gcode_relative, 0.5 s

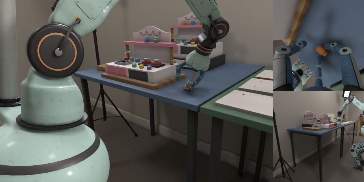R 479 -29 790, -3 44 -90, 6 -90 -44, 54, tips 0 -45 147, 24 14 147, -28 16 147. Base. Camera -242 -501 1060, 64 70 -32, 72 -69 -7

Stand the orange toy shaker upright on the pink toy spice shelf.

G91 G1 X0.5 Y-3.0 Z1.9 A18.2 B1.0 C0.2 S54.2
